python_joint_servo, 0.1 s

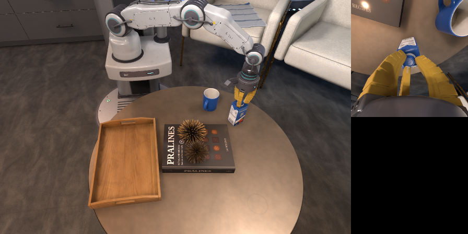R joints -61 70 53 57 -52, 337 498 565, 0 0 -100, -92 -39 0, 25. Torso joints 245. Camera 998 127 1258, -66 7 -75, 12 99 -1
arm.servo_j([-1.062, 1.222, 0.927, 0.990, -0.915])
arm.gripper.move(0.025)
torso.move(0.245)

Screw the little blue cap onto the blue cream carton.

arm.servo_j([-1.062, 1.232, 0.929, 0.980, -0.548])
arm.gripper.move(0.002)
